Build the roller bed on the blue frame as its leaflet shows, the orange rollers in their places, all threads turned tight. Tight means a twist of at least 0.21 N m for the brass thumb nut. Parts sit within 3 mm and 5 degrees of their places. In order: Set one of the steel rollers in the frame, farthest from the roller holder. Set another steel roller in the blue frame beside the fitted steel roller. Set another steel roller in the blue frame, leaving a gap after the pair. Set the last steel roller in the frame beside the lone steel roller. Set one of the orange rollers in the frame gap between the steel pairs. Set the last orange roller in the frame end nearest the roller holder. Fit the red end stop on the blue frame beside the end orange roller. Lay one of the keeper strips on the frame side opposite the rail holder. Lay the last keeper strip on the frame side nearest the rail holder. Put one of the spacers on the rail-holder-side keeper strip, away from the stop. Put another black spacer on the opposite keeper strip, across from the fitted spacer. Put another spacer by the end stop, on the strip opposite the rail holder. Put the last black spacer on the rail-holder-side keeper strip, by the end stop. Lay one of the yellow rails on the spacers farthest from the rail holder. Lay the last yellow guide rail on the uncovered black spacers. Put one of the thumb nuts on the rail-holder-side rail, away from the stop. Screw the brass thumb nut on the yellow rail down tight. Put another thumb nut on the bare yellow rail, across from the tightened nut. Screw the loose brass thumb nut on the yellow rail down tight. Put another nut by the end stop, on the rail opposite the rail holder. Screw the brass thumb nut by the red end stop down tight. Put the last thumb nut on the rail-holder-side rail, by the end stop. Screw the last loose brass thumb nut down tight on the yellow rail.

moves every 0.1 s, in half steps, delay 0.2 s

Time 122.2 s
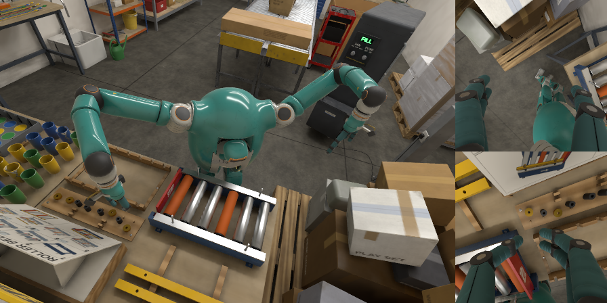C547 R420689345500600500410500543027t500478645i512521647m488521647e393623414 L639649408500600500421500439126t500575645i512426647m488426647e644607480

R476588505500472500500
R492578500499480501500
R499558501499486501500
R501530501
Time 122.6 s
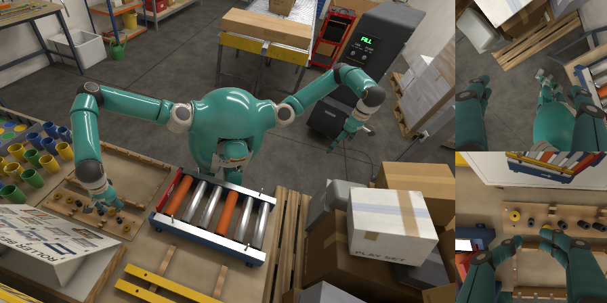C547 R412705346501600500402501517027t500478645i512522647m488521647e392625414 L639649408500600500421500439126t500575645i512426647m488426647e644607480

R500510500500498500500
hold
hold
hold
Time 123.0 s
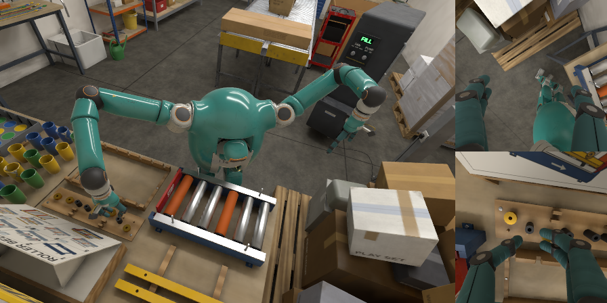C547 R412711346500600500401500513027t500478645i512522647m488521647e392626413 L639649408500600500421500439126t500575645i512426647m488426647e644607480

R506520500500498500500
R510542498
R508554500501498501500
R504550499t500504500i500495500m500496500
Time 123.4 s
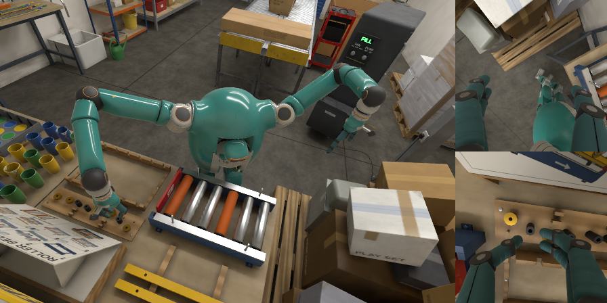C547 R413715346500600500401500512027t500478645i512522647m488521647e392627411 L639649408500600500421500439126t500575645i512426647m488426647e644607480

R501540499t500505500m500495500
R500530500t500505500i500495500m500495500
R500516503t500505500i500494500m500495500
Rt500505500i500495500m500495500
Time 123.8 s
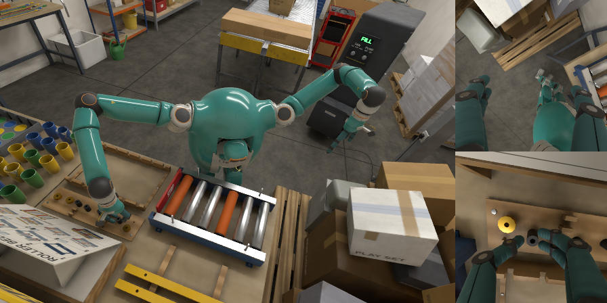C547 R414724346500600500401500511019t500482645i512517647m488518647e392629407 L639649408500600500421500439126t500575645i512426647m488426647e644607480

R500500500t500505500i500494500m500495500
Rt500500499i500499500m500495500
Rt500503499i500497499m500498499
Rt500506497i500496498m500496498
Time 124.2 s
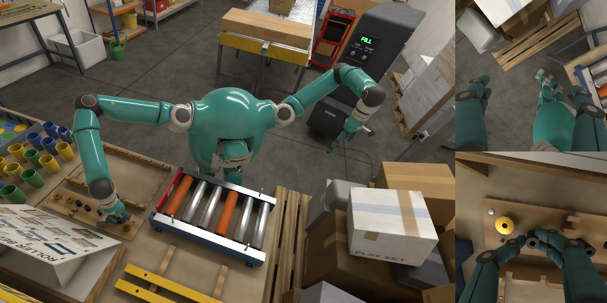C547 R414725346500600500401500511012t500485646i512514647m488514647e392630407 L639649408500600500421500439126t500575645i512426647m488426647e644607480

Rt500509497i500494498m500496498
Rt500507497i500496498
R500494500t500506498i500495498
R500472500
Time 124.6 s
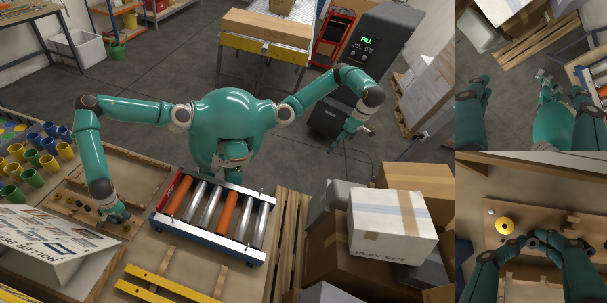C547 R414725346500600500401500511010t500486645i512513647m488513647e392630407 L639649408500600500421500439126t500575645i512426647m488426647e644607480

R501442499
R503414500
R506400500
R520396497
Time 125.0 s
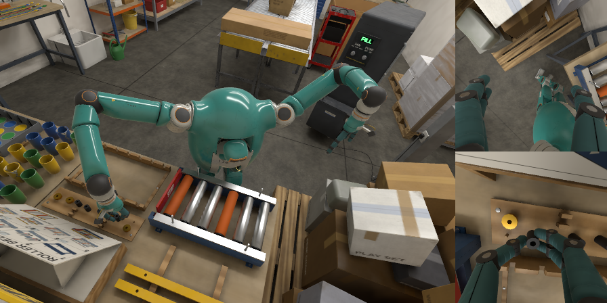C547 R414714346500600500401500511010t500486645i512513647m488513647e392626411 L639649408500600500421500439126t500575645i512426647m488426647e644607480

R537400491t500506498m500495498
R561414486500494500500t500507498i500494498m500494498
R582432482500488500500t500508497m500493497
R603456477500482500500
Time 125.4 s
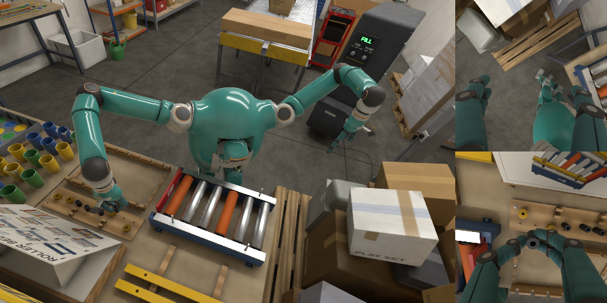C547 R422693344499600500400499510010t500486645i512513647m488513647e393624412 L639649408500600500421500439126t500575645i512426647m488426647e644607480

R620474471500476500500
R628488471500474500500m500494498e532530395
R628496471500478500500t500506497m500495498e544524392
R631498471500480500500t500505498i500496498m500496498
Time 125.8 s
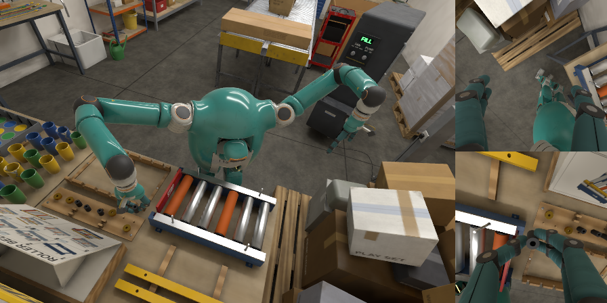C547 R446686339499600500400499494009t500486645i512513647m488513646e397630395 L639649408500600500421500439126t500575645i512426647m488426647e644607480

R630500473501480499500
R628500471500480500500
R628500471500480500500
R630500473500480500500e599510415
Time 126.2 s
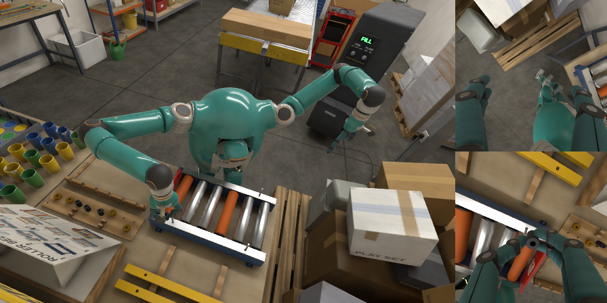C547 R474686333500600500402500479010t500486645i512513646m488513646e412635372 L639649408500600500421500439126t500575645i512426647m488426647e644607480

R630500473499480499500e605504426
R628500471499480499500
R631500471500480500500t500506498i500495499m500495499
R630498473499480499500t500507498
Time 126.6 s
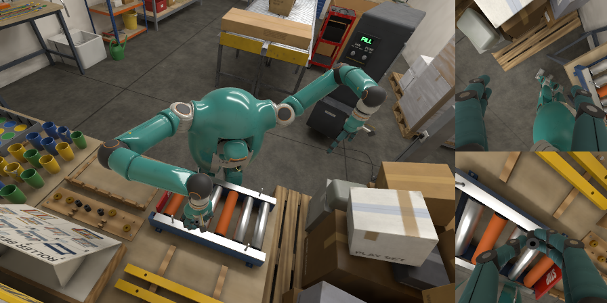C547 R502686327500600500406500465010t500486645i512513646m488513646e434637355 L639649408500600500421500439126t500575645i512426647m488426647e644607480

R630500473497480500500
R624500473497480500500i500494498m500494498
R616500476499482499500t500508497i500493497m500493497
R587504482499486499500
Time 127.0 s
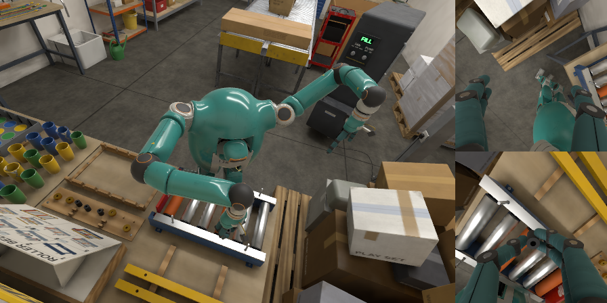C547 R529686321499600500413499451010t500486645i512513647m488513647e462638348 L639649408500600500421500439126t500575645i512426647m488426647e644607480

R554508488499490499500
R524504493i500494498
hold
hold
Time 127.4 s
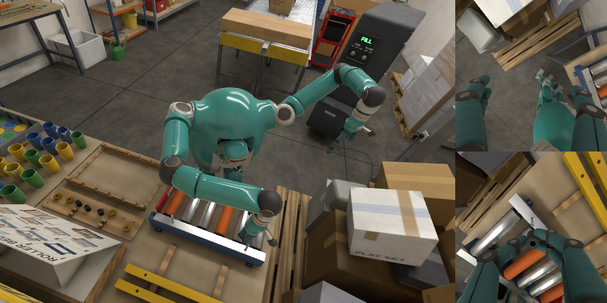C547 R543687319500600500417500445009t500486645i512512646m488513646e476638348 L639649408500600500421500439126t500575645i512426647m488426647e644607480

hold
hold
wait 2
R501512496
R501524493
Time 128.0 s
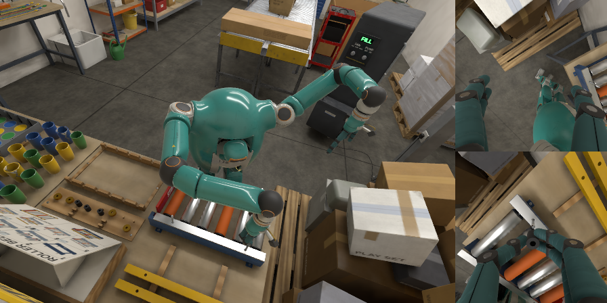C547 R543687318500600500417500445009t500486645i512513646m488513646e476638348 L639649408500600500421500439126t500575645i512426647m488426647e644607480

R500526492
R500522492
R501518496
R501516499
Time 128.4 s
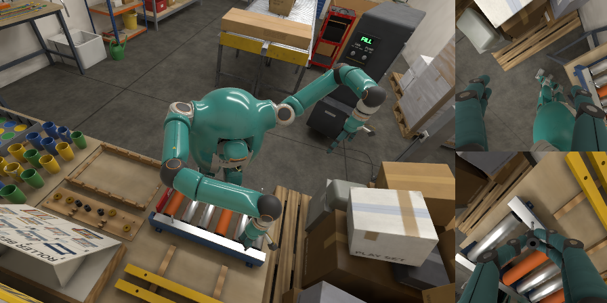C547 R543692317500600500417500445009t500486645i512513646m488513646e476641348 L639649407500600500421500439126t500575645i512426647m488426647e644607480

R500512500
R500510500
R500506500
hold
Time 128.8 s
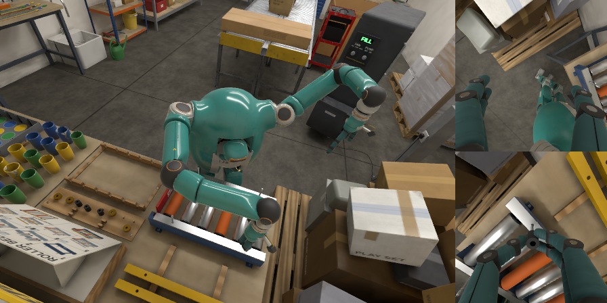C547 R543695317500600500417500445009t500486645i512513646m488513646e476642348 L639649408500600500421500439126t500575645i512426647m488426647e644607480

hold
hold
R500516500
R500534500
R500544500
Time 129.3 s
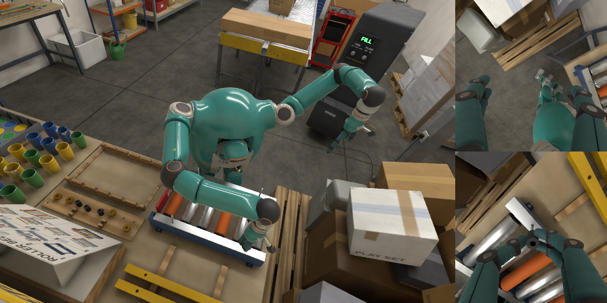C547 R543695317500600500417500445009t500486645i512513646m488513646e476643347 L639649408500600500421500439126t500575645i512426647m488426647e644607480

R501544501
R501538501
R500530500
R500520500
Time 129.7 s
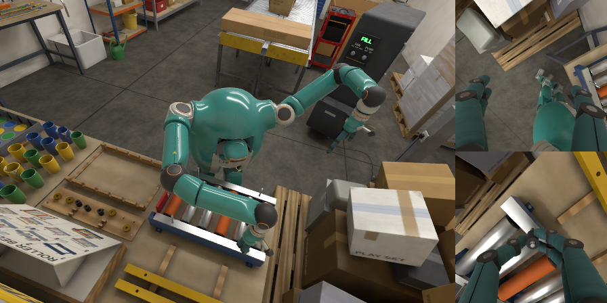C547 R543704317500600500417500445009t500486645i512513646m488513646e476648347 L639649407500600500421500439126t500575645i512426647m488426647e644607480

R500514500
R500508500
hold
hold
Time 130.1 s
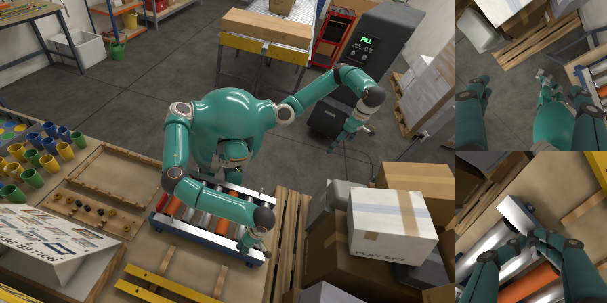C547 R543708317500600500417500445009t500486645i512513646m488513646e476650347 L639649408500600500421500439126t500575645i512426647m488426647e644607480

Rt500506498i500495499m500495499
Rt500502499i500498499m500498499
Rt500499500i500501500m500501500
Rt500498500i500502500m500502500
Rt500497500i500504500m500503500
Rt500496500i500504500m500504500
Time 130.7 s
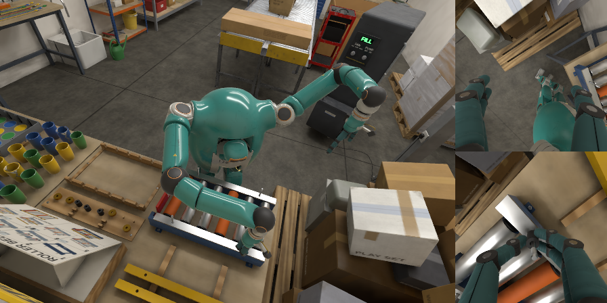C547 R543708317500600500417500445012t500485646i512514647m488514646e476650347 L639649408500600500421500439126t500575645i512426647m488426647e644607480

Rt500493500i500508500m500508500
Ri500506500m500506500
hold
hold
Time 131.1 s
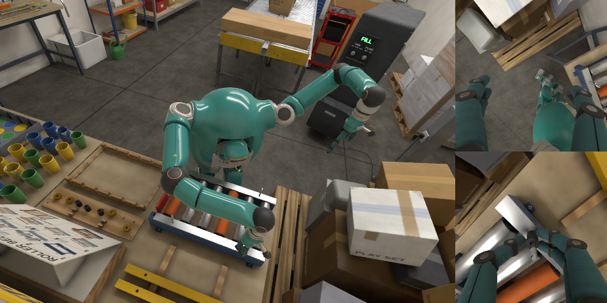C547 R543709317500600500417500445022t500480646i512519647m488519646e476650347 L639649408500600500421500439126t500575645i512426647m488426647e644607480

hold
hold
R500474500
R500444500
R499416501
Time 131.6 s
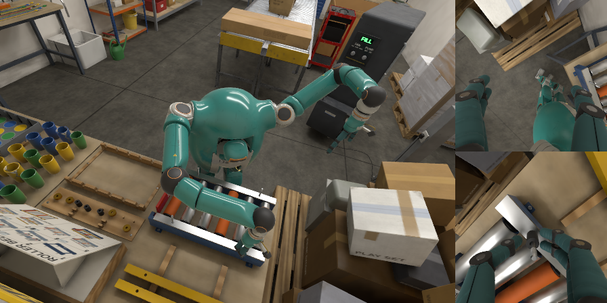C547 R543707317500600500416500445028t500477646i512522647m488522646e476649347 L639649407500600500421500439126t500575645i512426647m488426647e644607480

R490410504
R456426511
R417458520501498501500
R389484526
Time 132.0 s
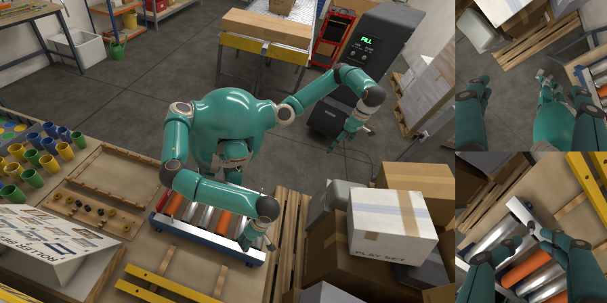C547 R540689318500600499417500445028t500477646i512522647m488522646e472640348 L639649408500600500421500439126t500575645i512426647m488426647e644607480

R379496530
R377500532500498500500
R377500532
R379500530503498500500e386492548
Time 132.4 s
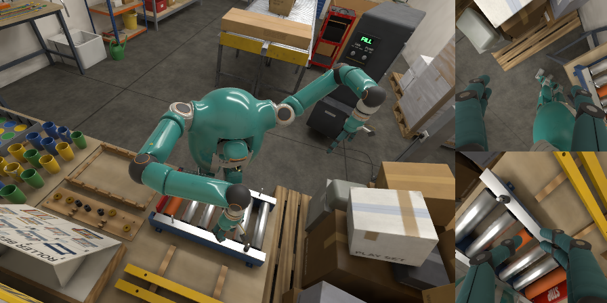C547 R515687324500600499417499444028t500477646i512522647m488522646e446639350 L639649407500600500421500439126t500575645i512426647m488426647e644607480

R377500529503498500500e391488558
R376500530
R377504532501498501500
R379500530
